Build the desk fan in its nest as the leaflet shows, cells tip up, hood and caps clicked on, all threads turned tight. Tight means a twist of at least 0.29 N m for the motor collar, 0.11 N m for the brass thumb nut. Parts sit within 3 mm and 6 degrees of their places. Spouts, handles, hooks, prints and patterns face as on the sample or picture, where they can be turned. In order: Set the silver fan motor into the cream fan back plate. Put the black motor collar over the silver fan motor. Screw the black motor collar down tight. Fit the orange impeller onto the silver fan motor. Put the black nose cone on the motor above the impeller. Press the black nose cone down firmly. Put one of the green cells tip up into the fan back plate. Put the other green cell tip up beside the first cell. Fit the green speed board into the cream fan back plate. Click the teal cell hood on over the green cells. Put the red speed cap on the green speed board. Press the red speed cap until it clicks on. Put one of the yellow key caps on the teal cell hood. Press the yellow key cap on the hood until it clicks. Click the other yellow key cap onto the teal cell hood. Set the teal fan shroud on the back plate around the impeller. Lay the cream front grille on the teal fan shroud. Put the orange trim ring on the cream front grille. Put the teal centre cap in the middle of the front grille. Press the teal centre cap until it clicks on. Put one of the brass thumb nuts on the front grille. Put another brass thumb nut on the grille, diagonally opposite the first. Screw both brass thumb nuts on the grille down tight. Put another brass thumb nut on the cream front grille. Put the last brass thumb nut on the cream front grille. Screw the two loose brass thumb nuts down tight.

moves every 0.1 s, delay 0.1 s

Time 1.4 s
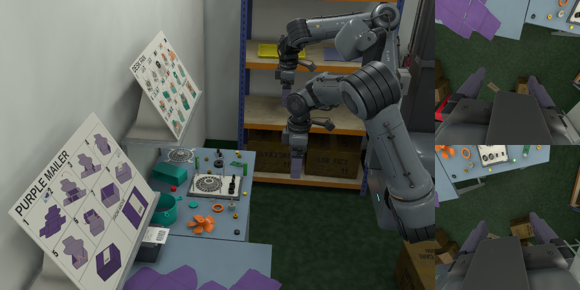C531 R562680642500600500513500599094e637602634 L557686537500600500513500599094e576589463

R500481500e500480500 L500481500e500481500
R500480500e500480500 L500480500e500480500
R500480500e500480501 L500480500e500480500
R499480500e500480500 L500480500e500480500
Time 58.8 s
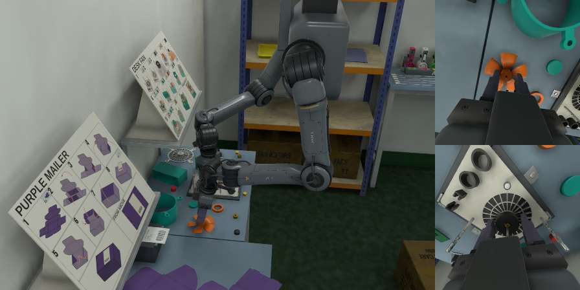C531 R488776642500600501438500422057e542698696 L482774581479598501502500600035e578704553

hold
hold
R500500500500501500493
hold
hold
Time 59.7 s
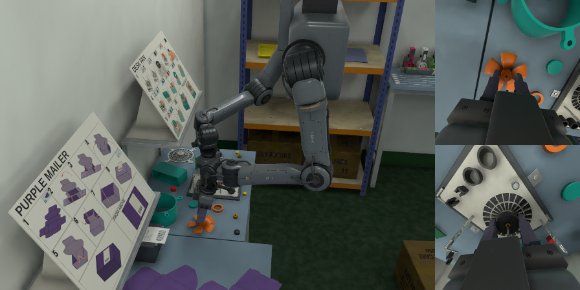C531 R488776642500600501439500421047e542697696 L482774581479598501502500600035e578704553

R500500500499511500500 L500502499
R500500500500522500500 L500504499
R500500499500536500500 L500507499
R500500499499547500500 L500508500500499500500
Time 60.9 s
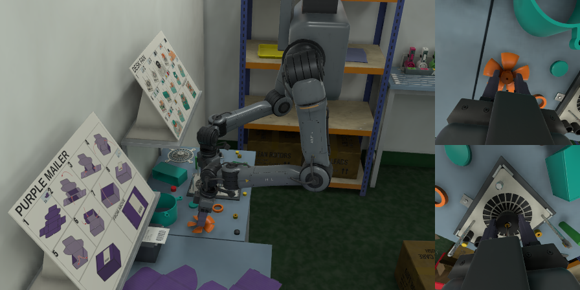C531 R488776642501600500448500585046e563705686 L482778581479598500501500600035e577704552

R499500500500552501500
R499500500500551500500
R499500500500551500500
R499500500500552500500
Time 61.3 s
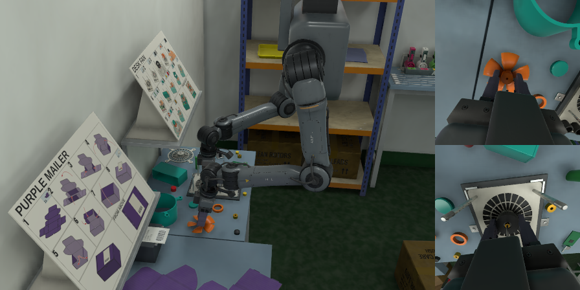C531 R489776642500600500525500597046e567706683 L482778581479598500501500600035e577704552

R499500500500552500500
R499500500500551500500
R499500500501551500500
R499500501501552500500
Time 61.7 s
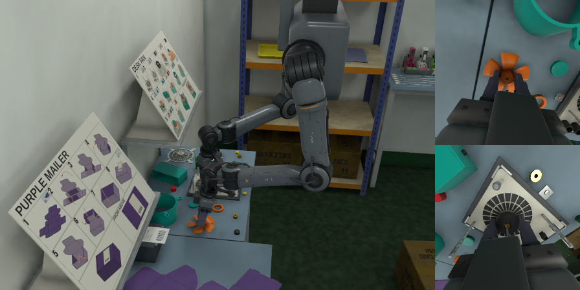C531 R488776642500600500587500550046e569706680 L482778581479598500501500600035e577704552

R499500501500552500500
R500500501500549500500
R500500501500540500500
R500500501500529500500
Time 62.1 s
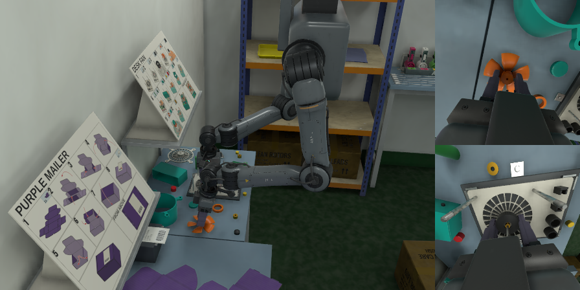C531 R488776642500600500598500480046e568705676 L482778580479598500501500600035e577704552

R500500501500516500500
hold
hold
R500500501500508500500
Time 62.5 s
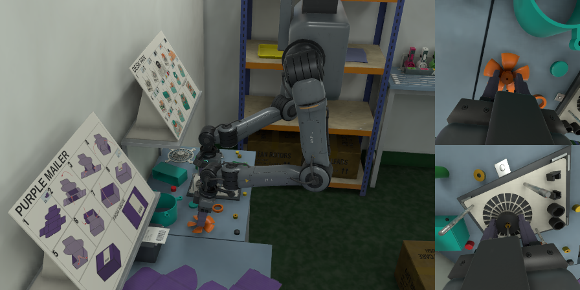C531 R488776642500600500595500467046e568705675 L482778580479598500501500600035e577704552

R500500501500515500500e499500500
R500500501500517500500
R500500501500517500500
R500500500501512500500
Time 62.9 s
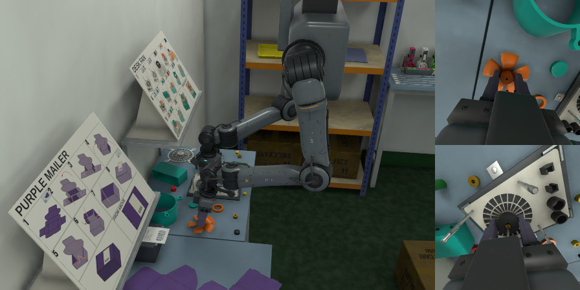C531 R488776642500600500586500449046e568705674 L482778581479598500501500600035e577704552

hold
hold
R500500500500503500510 L500500500500500500493
R500500500500503500508
hold
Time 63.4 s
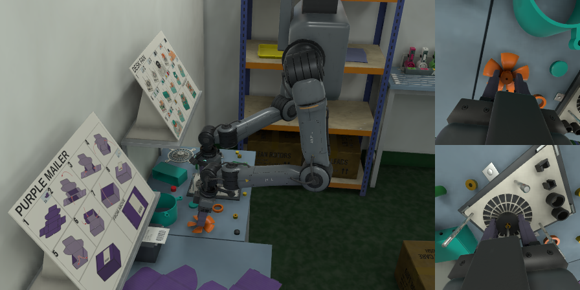C531 R488776642500600500584500446046e568705674 L482778581479598500501500600035e577704552

hold
L500500500500500500493
hold
L500500500500500500493
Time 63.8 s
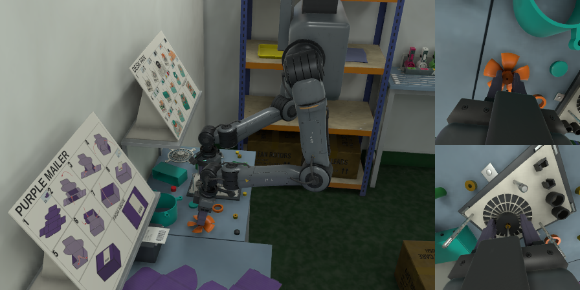C531 R488776642500600500583500444054e568705674 L482778581479598500501500600024e577704552

hold
R500500500500498500500
R500500500500490500500
R500500500500479500500
R500500500500466500500
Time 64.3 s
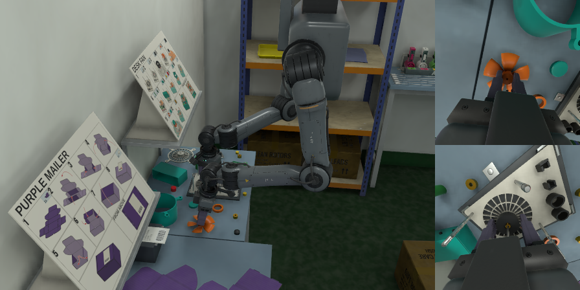C531 R488776642500600500591500459054e568705675 L482778581479598500501500600023e577704552

R500500500500456500500
R500500500500453500500
R500500500500453500500
R500500501500452500500
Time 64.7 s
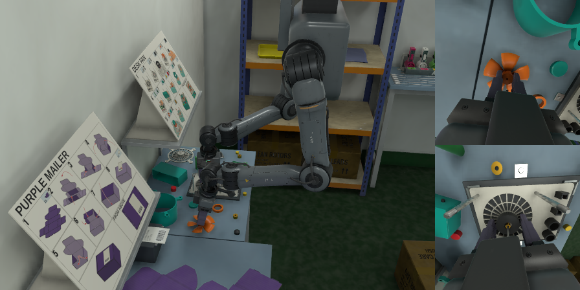C531 R488776642500600500598500519054e568706679 L482778581479598500501500600023e577704552

R500500500500452500500
R500500500500452500500
R500500500500454499500
R500500500500463499500
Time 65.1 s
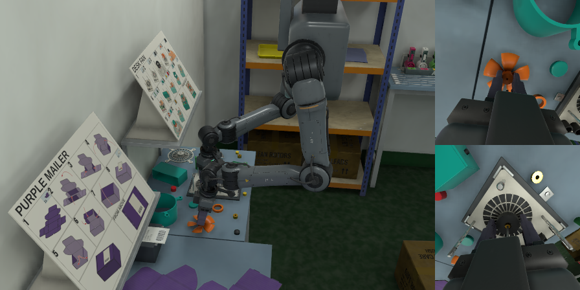C531 R488776642500600500560500580054e568706683 L482778581479598500501500600023e577704552

R500499500499474500500
R500494500499486500500
R501488501 L500499500
R501479502500499500500 L500493500
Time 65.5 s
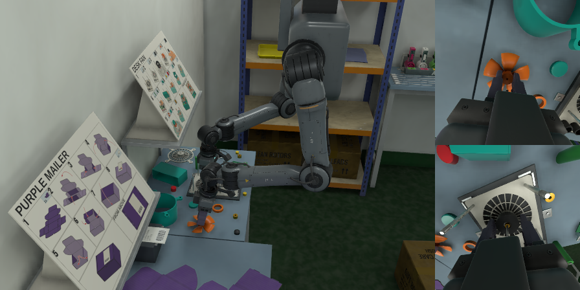C531 R488774642500600500529500596054e568706683 L482778581479598500501500600023e577704552

R504473505500497501500 L500485502500501500500
R511469514499492501500 L501474508500502500500
R519469524499488501500 L502466517500503499500
R527475530500486500500 L504465531500506499500
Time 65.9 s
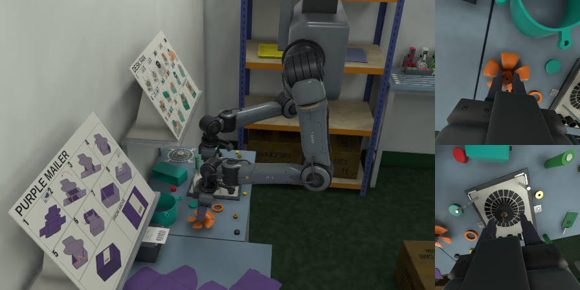C531 R492761647499600498521502598054e577707685 L482769583479598501503500600023e578704553

R532482532501486499500 L504469542500508500500
R537489530501486498500e541496498 L505475547500510500500
R541494527501486498500 L505479550500510500500
R544498523501487499500 L505481552500510500500
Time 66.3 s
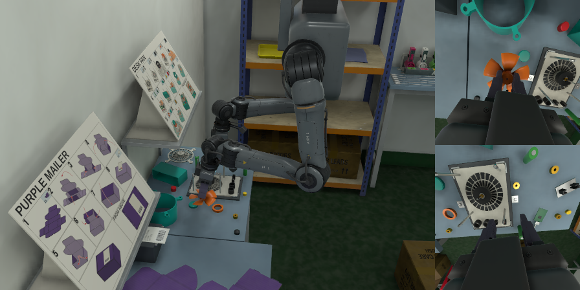C531 R507754660500600499499501600054e595705685 L484756602480598503517500599023e570705552

R544499521501489500500 L506483553500511499500
R540497518501492500500 L506485554501511499500
R533495517500495500500 L505488554501510500500
R522495512500497500500 L505497551500510500500
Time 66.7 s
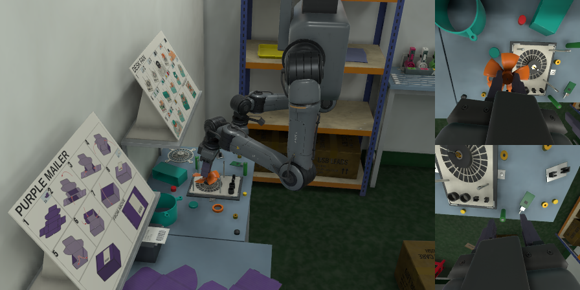C531 R525753669500600500484500599054e614699688 L486749626481598507532500595023e558706559

R513496507 L505507546500510500500
R506497504 L503516531501506500500
L502521514501503500500
L501518504
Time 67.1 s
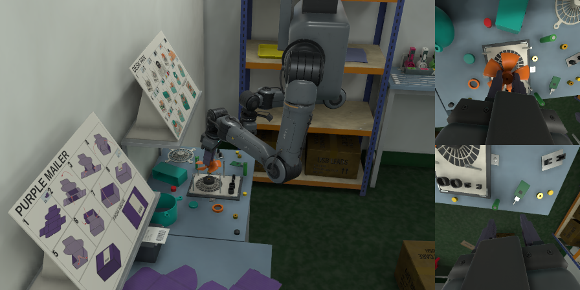C531 R530751673500600500482500598054e618697688 L488753642482598509543500590023e552706565

L500511501
L499507500
L500506499
hold
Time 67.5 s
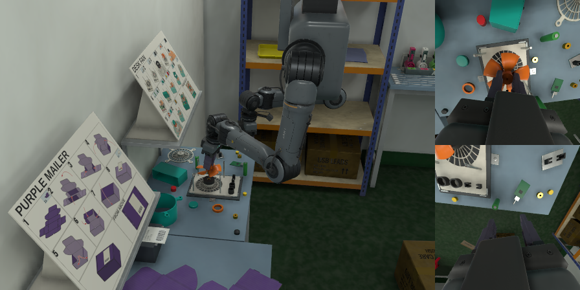C531 R530751672500600500482500598054e618697688 L488758643482598509543500590023e552706565

L500501500
hold
hold
hold
L500500499500501501500
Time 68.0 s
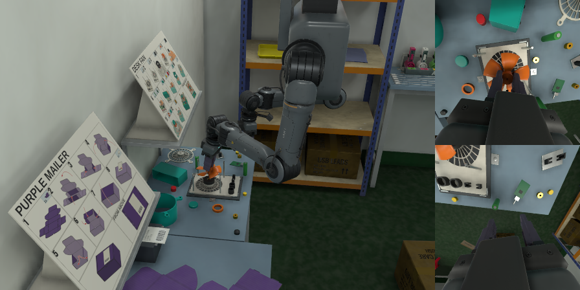C531 R530751672500600500482500598054e618697688 L488759643482598509543500590023e552706565

L500501499500503501500
L500503499
L500504500
L500505500
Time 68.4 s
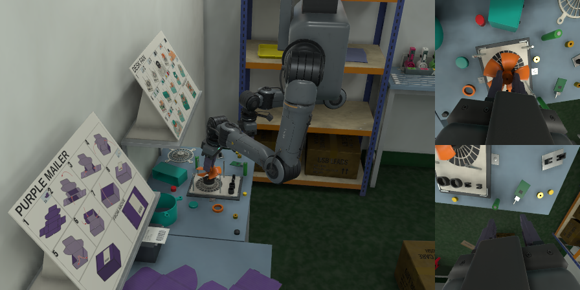C531 R530751672500600500482500598054e618697688 L488760643481598510546500589023e552706564

L500505500
hold
L500502500
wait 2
L500506500
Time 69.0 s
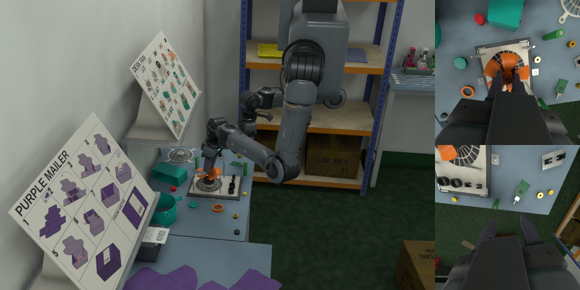C531 R530751672500600500482500598054e618697688 L488761643481598510546500589023e552706564

L500511500
L500513500
L500514500
L500514500
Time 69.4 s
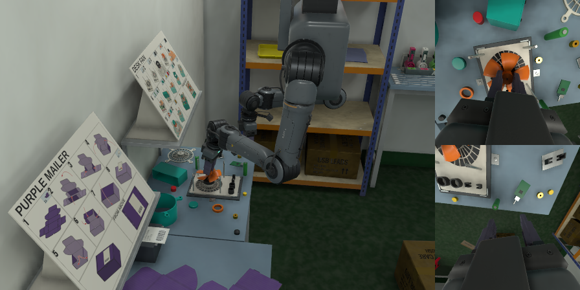C531 R530751672500600500482500598054e618697688 L488765643481598510546500589023e551706564

L500511500
L500507500
hold
hold
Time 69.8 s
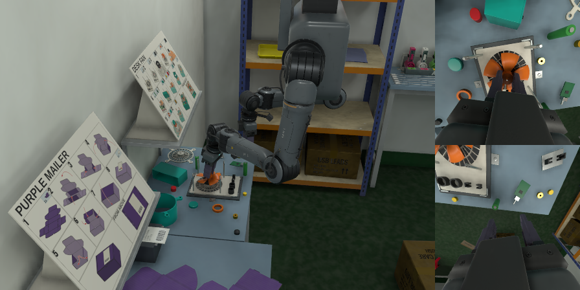C531 R530751672500600500482500598054e618697688 L488767643481598510546500589023e551706564

L500504500500500500510
L500504500500500500509
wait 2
R500500500
hold
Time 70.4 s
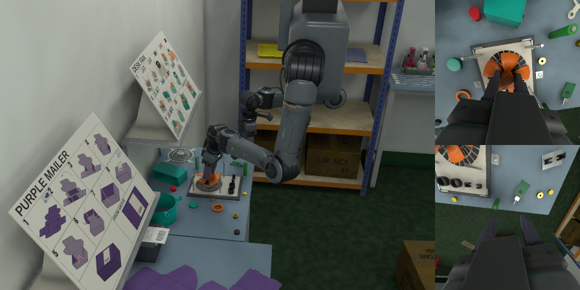C531 R530751672500600500482500598054e618697688 L488768642481598510546500589032e551706564

L500497500
L500490500
L500488500500497499500
L500490500500492496500
L500494501500488494500
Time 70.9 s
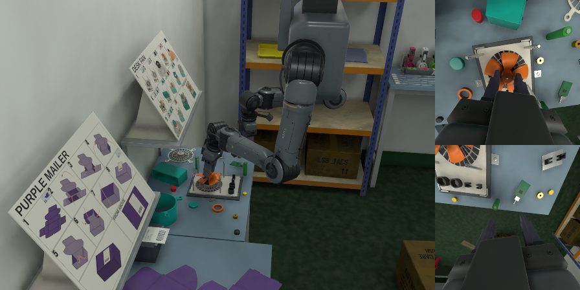C531 R530751672500600500482500598054e618697688 L488765642482598509543500590032e552706566

L500498501499485494500
L501501500499484494500
L500501499499483494500
L500501500498483494500
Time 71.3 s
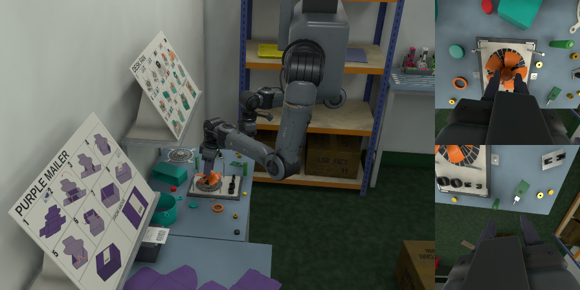C531 R530751672500600500482500598054e618697688 L488764642490599505521497598032e553706572

L500501500498484494500
L500500500498485495500
L500500499498488496500
L500500500499493497500
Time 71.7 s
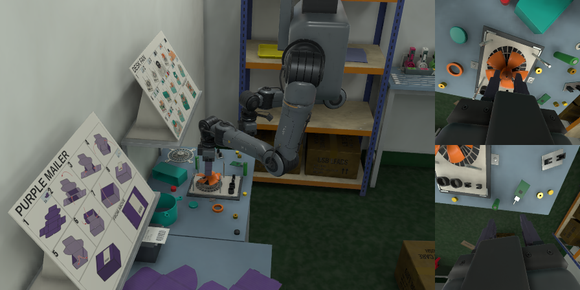C531 R530751672500600500482500598054e618697688 L488764642498600501496499600032e551705577

L500500500499497499500
hold
L500500500500500500500
hold
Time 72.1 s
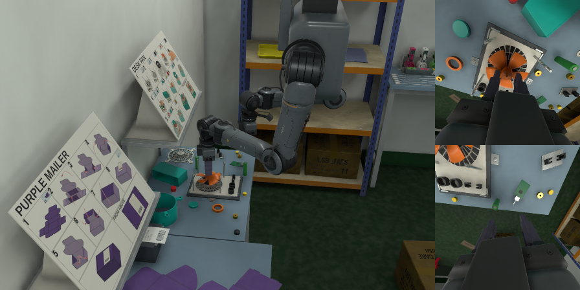C531 R530751672500600500482500598054e618697688 L488764642500600500492500600032e551705577

hold
L500500500500500500493
hold
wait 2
L500500500500500500493
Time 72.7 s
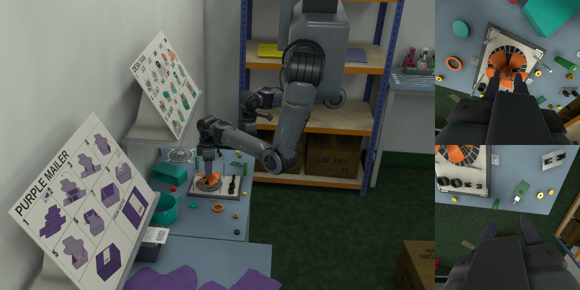C531 R530751672500600500482500598054e618697688 L488764642500600500491500600025e551705577

hold
L500500500500500500493
hold
L500500500500500500495
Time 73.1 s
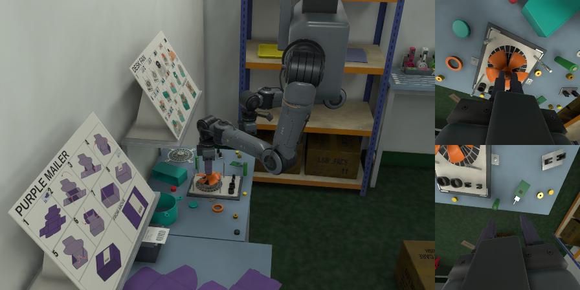C531 R530751672500600500482500598054e618697688 L488764642500600500491500600014e551705577

hold
L500502500
L500506500
L500509500
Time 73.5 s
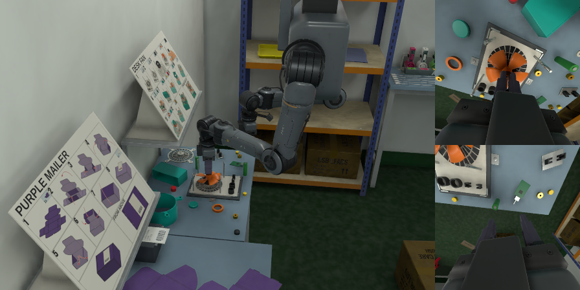C531 R530751672500600500482500598054e618697688 L488765642500600500491500600008e551705577

L500510500
L501513500
L501517500
L501518500
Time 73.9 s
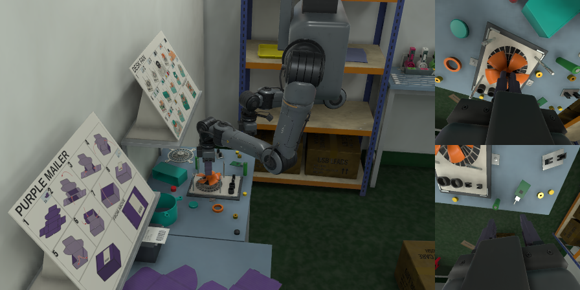C531 R530751672500600500482500598054e618697688 L488766642500600500491500600008e551705578

L501519500
L501515500
L501507500
L501504500
L501503500
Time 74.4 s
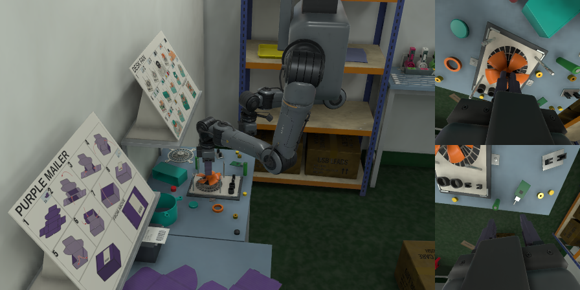C531 R530751672500600500482500598054e618697688 L488766642500600499491501600008e550705578

hold
hold
L501501500
L501498500
L500492500
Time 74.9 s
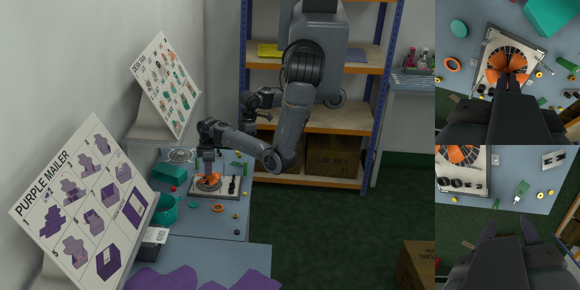C531 R530751672500600500482500598054e618697688 L488765642500600500492500600008e551705577

L500486499
L502477492500501501500
L506472483500502501500
L512478469500503502500
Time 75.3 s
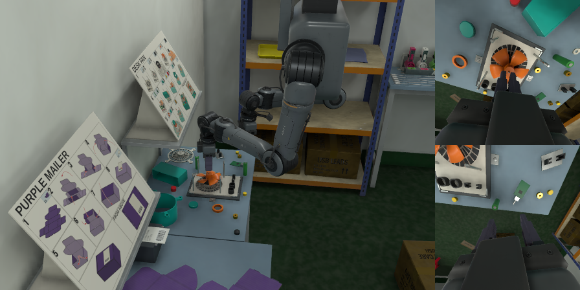C531 R530751672500600500482500598054e618697688 L489756639499600500493500600008e552706573

L515488457500503503500e528503465
L518498451500504504500
L518504451500504504500
L517506452500504504500
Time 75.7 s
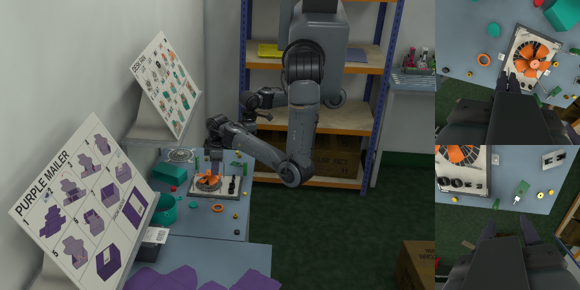C531 R530751672500600500482500598054e618697688 L497753619493600501499499600008e567706556

L517507453500504504500
L517508452500504504500
L517509452500504504500
L517510453500504504500
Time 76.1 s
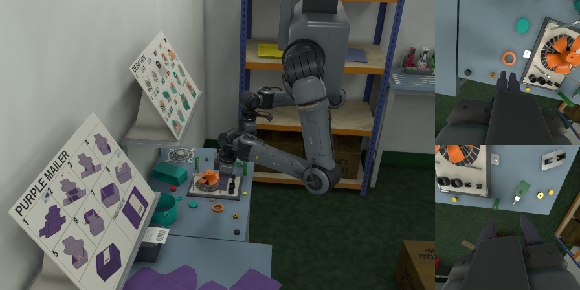C531 R530751672500600500482500598054e618697688 L505757597487599502505499600008e585700543

L517512453500504504500
L516515454500504504500
L515519457499504503500
L513526465499503503500
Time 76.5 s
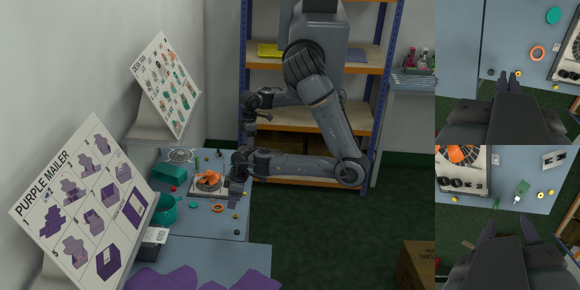C531 R530751672500600500482500598054e618697688 L512763577482598503512499599008e605691545

L509530473
L505526484500501501500
L502519495
L500512499
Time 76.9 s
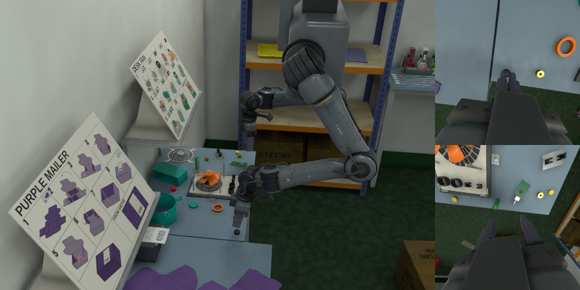C531 R530751672500600500482500598054e618697688 L515775570479598503514500599008e608690545

L500508500
hold
L500501501
hold
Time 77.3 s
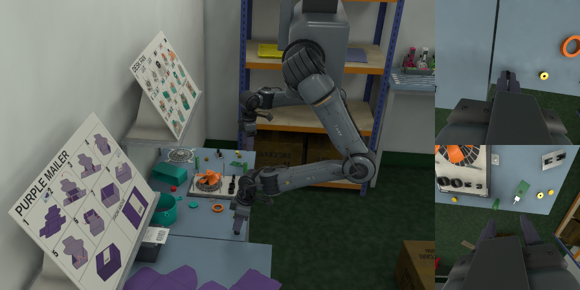C531 R530751672500600500482500598054e618697688 L515777570480598503513500599008e607690544

hold
L500500500500500500523
hold
hold
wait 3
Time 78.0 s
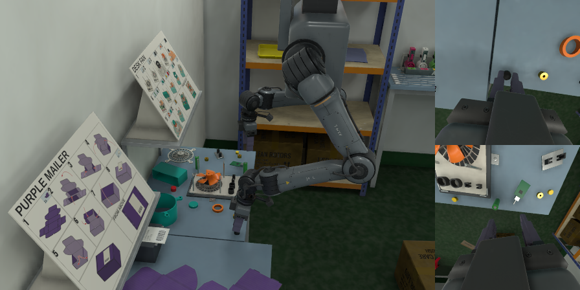C531 R530751672500600500482500598054e618697688 L515777570479598503513500599031e607690544

hold
L499502500
L499505500
L500507500
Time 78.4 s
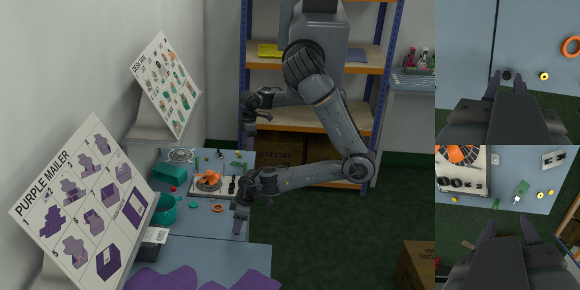C531 R530751672500600500482500598054e618697688 L515778570480598503513500599031e606690544

L500509500
L500507500
L500504500
hold
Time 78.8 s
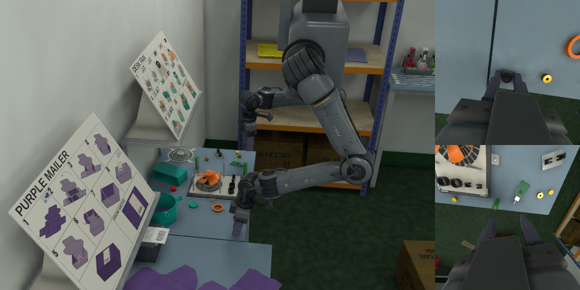C531 R530751672500600500482500598054e618697688 L515781570480598503513500599031e605691544

hold
hold
L500500500500500500493
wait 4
L500500500500500500493
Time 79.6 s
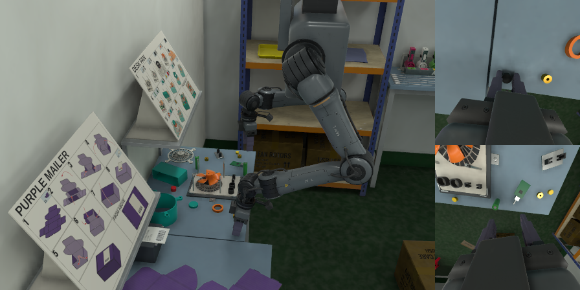C531 R530751672500600500482500598054e618697688 L515781570479598503513500599024e605691544

hold
L500500500500500500493
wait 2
L500497500
L500491500
L499482503500501500500
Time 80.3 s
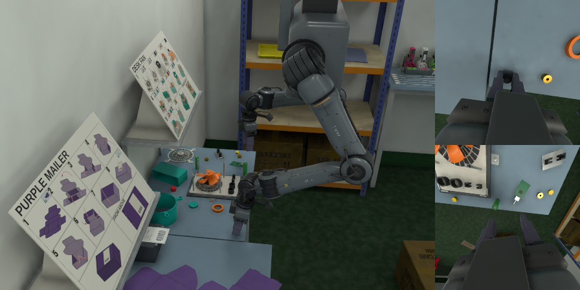C531 R530751672500600500482500598054e618697688 L515780570479598503514500599021e606691544

L497473509
L492468520500502500500
L488469532500504500500
L485474540500505500500
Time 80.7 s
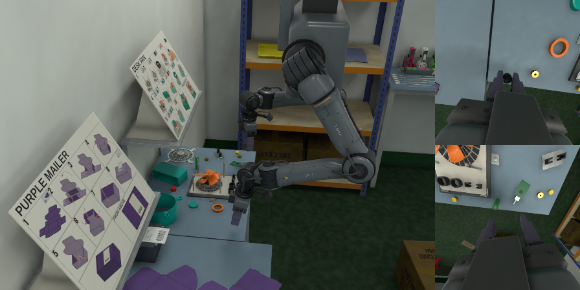C531 R530751672500600500482500598054e618697688 L512768576479598504516500599021e604691543

L484480544500505500500
L483484545500506500500
L483485546500506500500
L484486547500506500500
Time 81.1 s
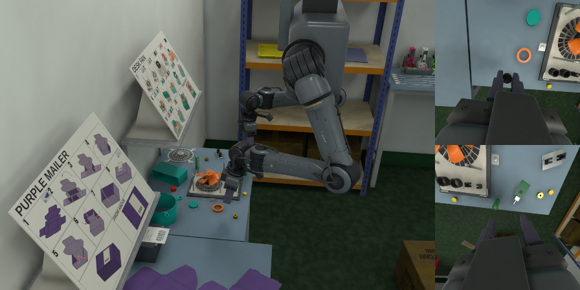C531 R530751672500600500482500598054e618697688 L505759595480598505525500597021e585698537

L484487547500506500500
L483488547501506499500
L483489548501506499500
L484490549500506500500
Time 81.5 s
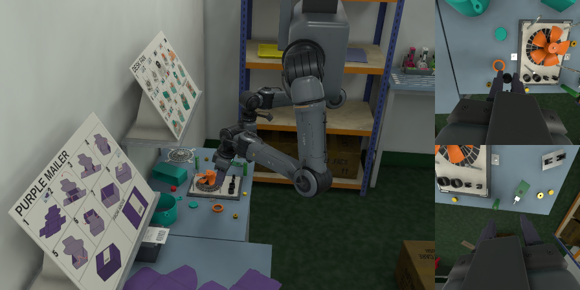C531 R530751672500600500482500598054e618697688 L497753616481598507533500594021e567704548

L483492547500506501500
L483499545501505500500
L486511541501505500500
L490518530500504500500
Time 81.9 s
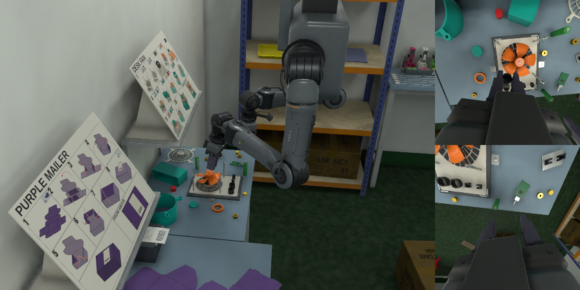C531 R530751672500600500482500598054e618697688 L490752637481598508541500591021e554706562

L495519514
L499517504
L500512500
L500507500
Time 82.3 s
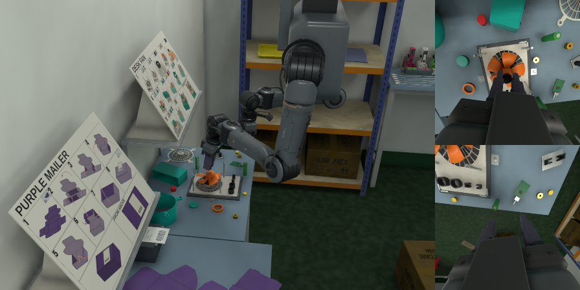C531 R530751672500600500482500598054e618697688 L488760643481598508543501590021e552706565

L500505500
L500504499
L500502499
hold
